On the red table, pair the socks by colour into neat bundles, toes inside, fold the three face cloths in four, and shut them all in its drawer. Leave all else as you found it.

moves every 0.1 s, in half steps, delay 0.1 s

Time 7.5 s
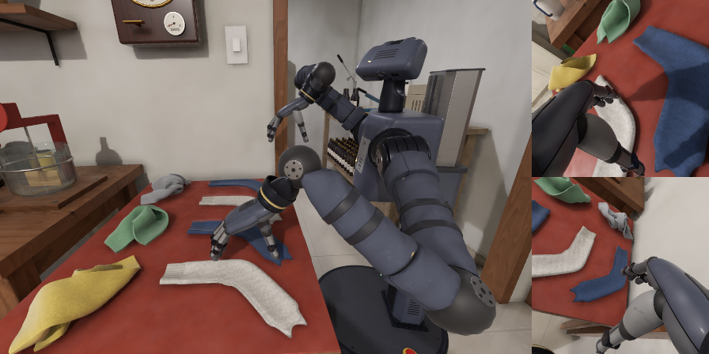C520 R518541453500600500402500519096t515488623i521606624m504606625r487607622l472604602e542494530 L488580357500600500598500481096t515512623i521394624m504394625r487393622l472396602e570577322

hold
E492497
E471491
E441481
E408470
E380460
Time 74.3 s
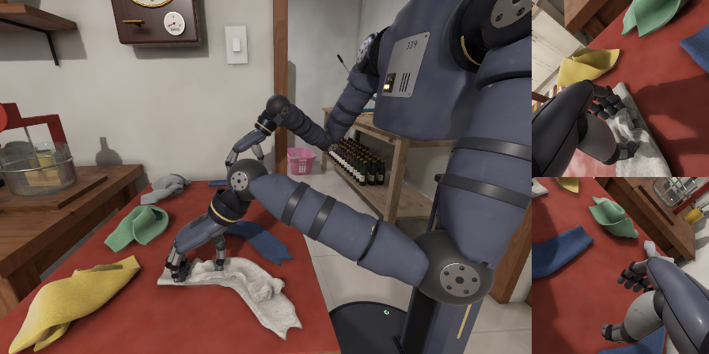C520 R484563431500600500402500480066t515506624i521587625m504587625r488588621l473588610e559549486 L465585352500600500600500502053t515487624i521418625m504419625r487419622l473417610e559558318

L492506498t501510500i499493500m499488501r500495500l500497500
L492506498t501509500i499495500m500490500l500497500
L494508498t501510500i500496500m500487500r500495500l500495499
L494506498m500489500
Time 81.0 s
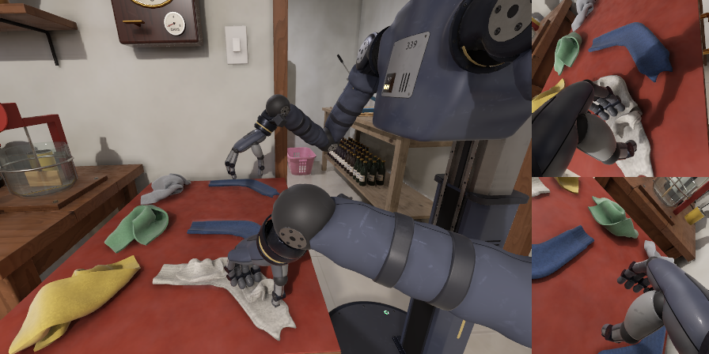C520 R484563430500600500402500480066t515506624i521587625m504587625r488588621l473588610e559549486 L497583336500600500560500420047t515484624i521422625m504422625r487421622l472419609e580545283

L481500527
L481498525
L485498521
L489500515
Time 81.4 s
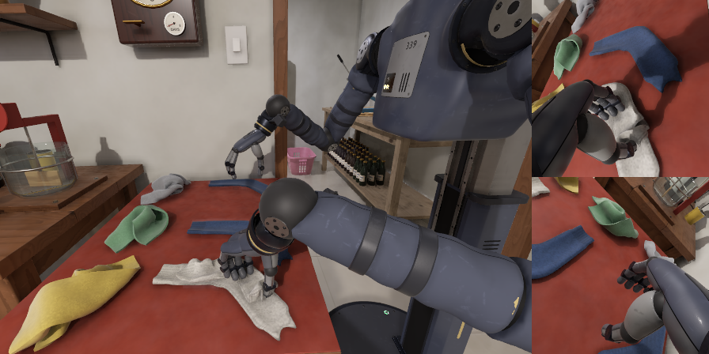C520 R484563431500600500402500480066t515506624i521587625m504587625r488588621l473588610e559549486 L493583341500600500559500420047t515484624i521422625m504422625r487421622l472419609e575548287

L494500508
hold
hold
L500500500
hold
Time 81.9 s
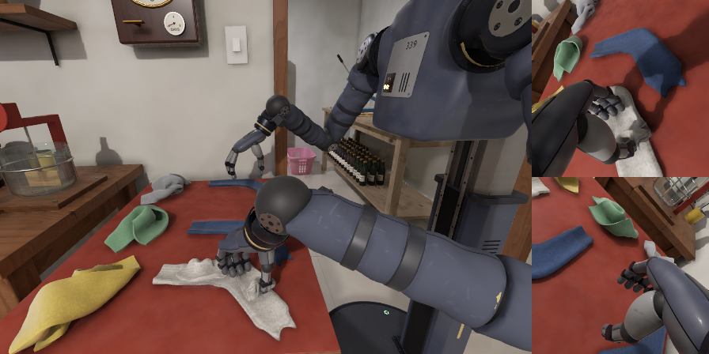C520 R484563430500600500402500480066t515506624i521587625m504587625r488588621l473588610e559549486 L492583342500600500560500420047t515484624i521422625m504422625r487421622l472419609e574548287

hold
L500502500
L500504500
L500506500
L500506500
L500506500
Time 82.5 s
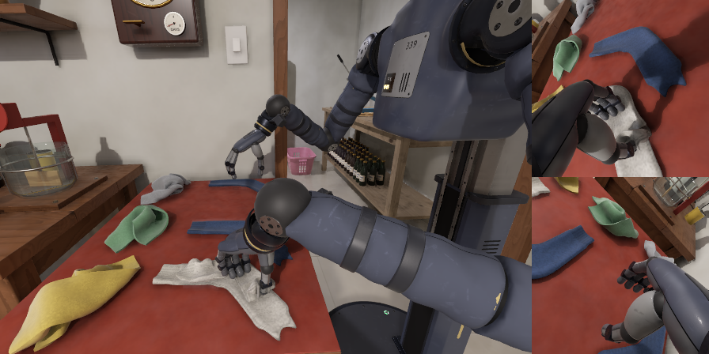C520 R484563430500600500402500480066t515506624i521587625m504587625r488588621l473588610e559549486 L492584342500600500560500420047t515484624i521422625m504422625r487421622l472419609e574548288

L502506500
L502504500
L500504500
L500506500
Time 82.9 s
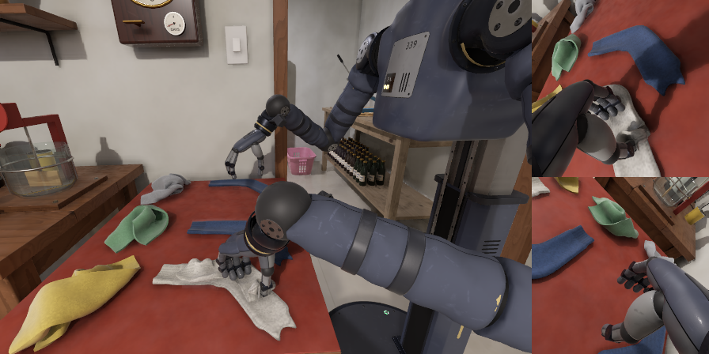C520 R484563430500600500402500480066t515506624i521587625m504587625r488588621l473588610e559549486 L492585342500600500560500420047t515484624i521422625m504422625r487421622l472419609e575548288

L500506500
L500506500
L500506500
hold
L500506500500500498500
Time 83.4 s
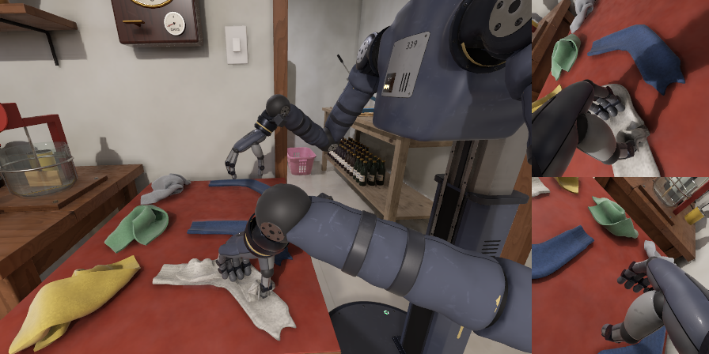C520 R484563431500600500402500480066t515506624i521587625m504587625r488588621l473588610e559549486 L492585342499600500559500420047t515484624i521422625m504422625r487421622l472419609e575549288

hold
hold
Li501499501m500499501
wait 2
Li500498500m500498500
L502506498t500504500i500495500m500495500r500497500l500497500
L504506496i500494500
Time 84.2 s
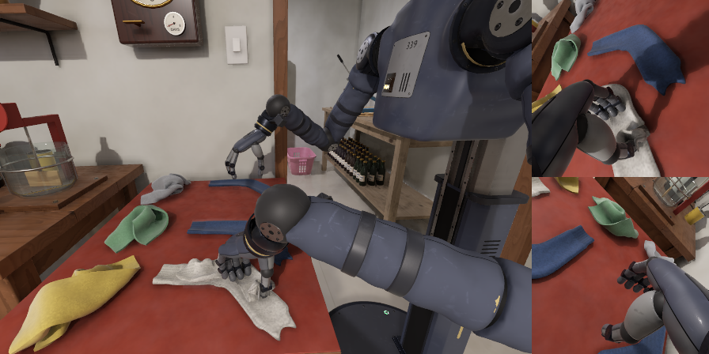C520 R484563430500600500402500480066t515506624i521587625m504587625r488588621l473588610e559549486 L492585342500600500559500420048t515485624i521422626m504422625r487421622l472419609e575549288

L504506496t500507501i500492500m500492501r500495500l500495500
L504506496t500504500i500493500m500493501
L504506496t500504500i500491500m500491501r500495500l501498500
L504506496m500492501r500497500l501499500
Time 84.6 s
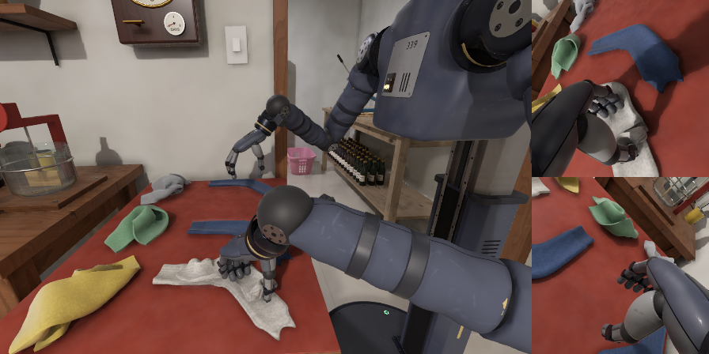C520 R484563430500600500402500480066t515506624i521587625m504587625r488588621l473588610e559549486 L493585341500600500559501420061t515491625i521415626m504415625r487416622l472414609e576548287

L504506496t500504500i500491499m500490500r500495500l501498500
L504506494m500492500
L504506494t500505500i500492499m500491500r500495500l500497500
L504506496m500493500
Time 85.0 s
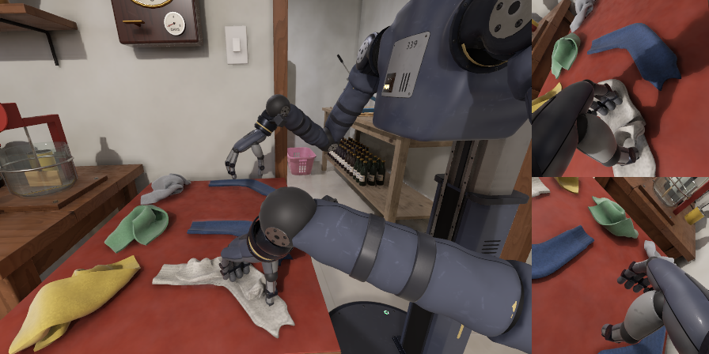C520 R484563430500600500402500480066t515506624i521587625m504587625r488588621l473588610e559549486 L494585340500600500559501420073t515495625i521406625m504407625r487411622l473411609e577548286

L504506496t500505500i500495500m500492500r500496500l499495498
L504506496r500497500l499495498
L504506496t500507500i500496500m500492501r500495500l499494497
L504506496m500494501
